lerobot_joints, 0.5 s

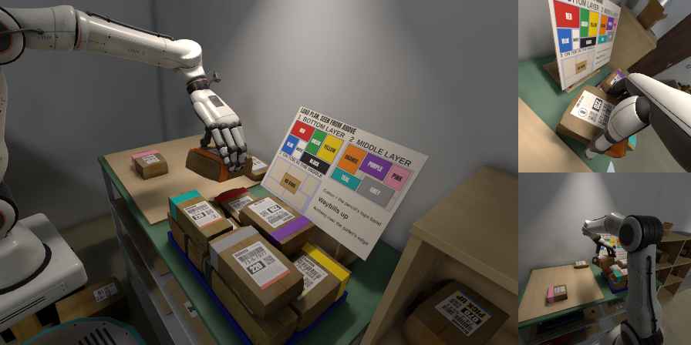R joints 4 13 92 -65 92 63, 594 -170 223, -8 0 -100, 7 -100 -1, 133, tips 21 -12 176, 30 142 178, 6 142 178, -18 142 172, -39 147 146. Torso joints 476. Base. Camera 67 -735 625, 68 53 -51, 65 -76 8
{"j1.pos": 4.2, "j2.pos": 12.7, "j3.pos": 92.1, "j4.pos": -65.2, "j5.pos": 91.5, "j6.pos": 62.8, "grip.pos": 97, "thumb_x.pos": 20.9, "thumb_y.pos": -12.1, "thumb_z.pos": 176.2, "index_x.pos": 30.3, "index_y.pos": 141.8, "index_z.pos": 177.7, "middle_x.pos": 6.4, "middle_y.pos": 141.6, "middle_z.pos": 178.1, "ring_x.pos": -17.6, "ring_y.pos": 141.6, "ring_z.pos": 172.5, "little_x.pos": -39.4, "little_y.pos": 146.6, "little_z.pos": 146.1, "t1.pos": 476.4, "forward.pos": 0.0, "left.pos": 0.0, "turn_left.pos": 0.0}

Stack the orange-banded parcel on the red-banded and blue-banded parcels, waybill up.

{"j1.pos": 9.8, "j2.pos": 5.1, "j3.pos": 100.3, "j4.pos": -63.9, "j5.pos": 83.9, "j6.pos": 80.5, "grip.pos": 86, "thumb_x.pos": 20.5, "thumb_y.pos": 12.8, "thumb_z.pos": 181.4, "index_x.pos": 30.6, "index_y.pos": 126.4, "index_z.pos": 179.7, "middle_x.pos": 6.0, "middle_y.pos": 134.4, "middle_z.pos": 178.7, "ring_x.pos": -17.7, "ring_y.pos": 137.3, "ring_z.pos": 173.4, "little_x.pos": -39.3, "little_y.pos": 146.8, "little_z.pos": 146.1, "t1.pos": 476.4, "forward.pos": -0.2, "left.pos": -0.2, "turn_left.pos": 0.0}
